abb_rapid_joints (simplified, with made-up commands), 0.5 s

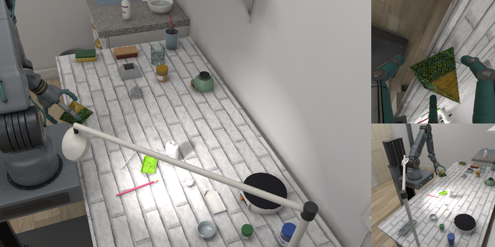R joints -89 40 136 -91 35 164, 190 335 25, 50 -2 -87, 87 -3 50, 123, tips 0 -70 147, 60 35 147, -60 35 147. Torso joints 453. Camera 211 -840 1003, 28 68 -68, 94 -35 4
MoveAbsJ [-89.1,40.2,136.2,-91.3,34.8,163.6], v10, fine, tool0;
g_MoveTo 123.4;
Set_thumb [0.0,-70.2,146.7];
Set_index [60.0,35.0,147.0];
Set_middle [-60.0,34.8,147.0];
Set_torso [453.2];

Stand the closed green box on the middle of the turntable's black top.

MoveAbsJ [-88.7,41.6,135.9,-93.8,34.8,166.0], v20, fine, tool0;
g_MoveTo 114.9;
Set_thumb [0.0,-63.2,146.7];
Set_index [57.0,33.0,147.0];
Set_middle [-57.0,32.8,147.0];
